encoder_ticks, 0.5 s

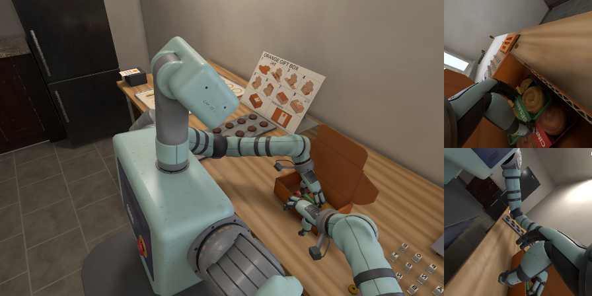R joints 31 70 -29 138 115 -53 -15, 316 -108 142, 3 37 -93, 8 92 37, 62, tips 13 2 105, 17 78 106, 3 76 105. L joints 53 22 -39 87 90 -87 -14, 498 -11 30, 14 0 -99, -1 100 0, 52, tips 12 -5 105, 18 -70 105, 3 -71 105. Torso joints 260. Base. Camera -97 -424 757, 40 69 -61, 86 -50 0
2405,2849,1721,3619,3353,1448,1876,62,13,2,105,17,78,106,3,76,105,2651,2300,1609,3043,3068,1059,1883,52,12,-5,105,18,-70,105,3,-71,105,260,0,0,2048

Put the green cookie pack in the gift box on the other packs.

2567,2815,1673,3500,3456,1290,1812,59,13,3,105,17,75,106,3,76,105,2687,2321,1613,3071,3109,1026,1934,61,12,-3,105,18,-77,105,3,-76,105,260,0,0,2048
